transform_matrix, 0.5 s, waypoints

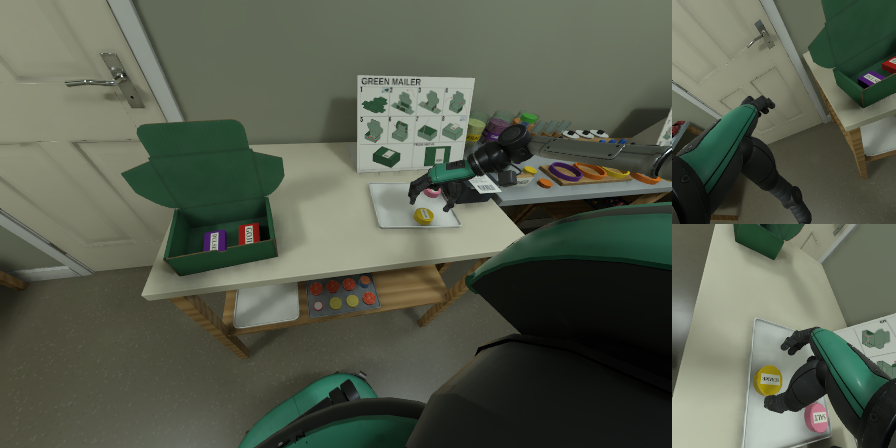R 378 -516 73, 0 1 -100, 75 66 0, 76, tips 15 2 125, 24 93 126, 6 93 125, -10 40 66, -21 39 59. L 433 328 173, 14 -16 -98, -97 19 -17, 96, tips 16 36 106, 21 -130 107, 4 -130 108, -13 -131 105, -31 -125 83. Base. Head -30 42. Camera 130 -42 483, 55 -37 -75, -50 -87 7
right matrix: -0.657 0.754 -0.004 0.378 0.754 0.657 0.010 -0.516 0.011 0.004 -1.000 0.073; gripper: 0.076; thumb: 0.015 0.002 0.125; index: 0.024 0.093 0.126; middle: 0.006 0.093 0.125; ring: -0.010 0.040 0.066; little: -0.021 0.039 0.059
left matrix: -0.213 -0.968 0.135 0.433 -0.968 0.190 -0.163 0.328 0.132 -0.166 -0.977 0.173; gripper: 0.096; thumb: 0.016 0.036 0.106; index: 0.021 -0.130 0.107; middle: 0.004 -0.130 0.108; ring: -0.013 -0.131 0.105; little: -0.031 -0.125 0.083
base: 0.000 0.000 0.000
head: -0.524 0.734

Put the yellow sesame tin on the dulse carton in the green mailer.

right matrix: -0.673 0.740 -0.005 0.376 0.740 0.673 0.006 -0.523 0.008 0.001 -1.000 0.029; thumb: 0.015 0.003 0.125; index: 0.024 0.092 0.126; middle: 0.006 0.090 0.125; ring: -0.010 0.041 0.066
left matrix: -0.213 -0.968 0.135 0.433 -0.968 0.190 -0.163 0.328 0.132 -0.165 -0.977 0.172; thumb: 0.015 0.037 0.106; ring: -0.013 -0.131 0.104; little: -0.030 -0.125 0.083
